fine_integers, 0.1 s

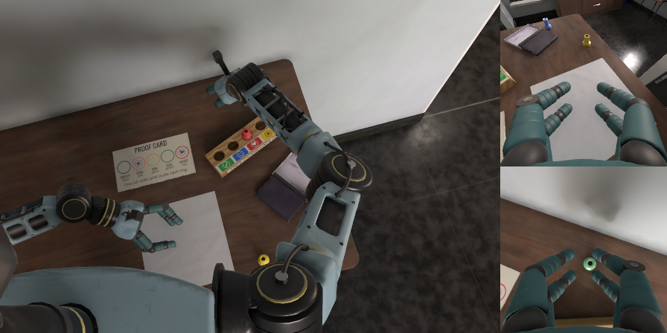R 639 -119 73, 47 32 -82, 55 -83 -1, 23, tips 19 -20 131, 19 20 131, -19 19 131, -19 -19 131. L 260 10 80, -19 -75 -64, -97 25 0, 36, tips 18 26 131, 19 -26 131, -19 -25 131, -19 26 131. Base. Camera 62 -232 998, 36 5 -93, -3 -100 -7
63851,-11942,7265,-27180,-8176,-8498,2292,1860,-1961,13110,1857,1951,13108,-1857,1941,13064,-1857,-1912,13099,26034,1019,7979,14494,-18663,6841,3565,1827,2598,13086,1857,-2587,13082,-1857,-2528,13060,-1857,2566,13086,0,0,0

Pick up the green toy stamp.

64885,-12553,7184,-27538,-7589,-8709,2279,1860,-1917,13107,1857,1959,13103,-1857,1879,13104,-1857,-1889,13115,26028,1034,7974,14488,-18654,6840,3582,1822,2593,13089,1857,-2577,13088,-1857,-2525,13072,-1857,2521,13041,-1,-4,2
